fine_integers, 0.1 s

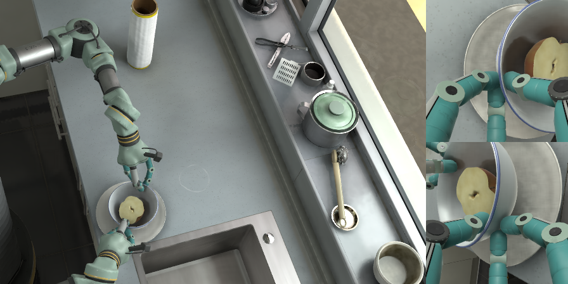R 563 174 64, -14 81 -58, 10 -57 -82, 9, tips 0 -15 146, 9 8 144, -9 7 144. L 539 313 69, 47 -29 -83, 30 -83 47, 0, tips 0 14 144, 6 1 145, -3 -2 145. Camera 827 -434 1738, -9 51 -86, 89 43 16
56279,17435,6366,-21767,-1954,1002,943,0,-1502,14640,887,765,14419,-900,702,14447,53856,31300,6924,26049,5801,5780,5,0,1423,14361,641,121,14535,-252,-217,14487

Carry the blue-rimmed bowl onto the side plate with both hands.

56228,17588,5602,-21675,-1948,1037,10,0,-555,14247,604,-193,14055,-977,38,14348,53772,31294,6058,26014,5766,5791,2519,0,-486,13192,-2448,1432,11831,2505,1470,11807
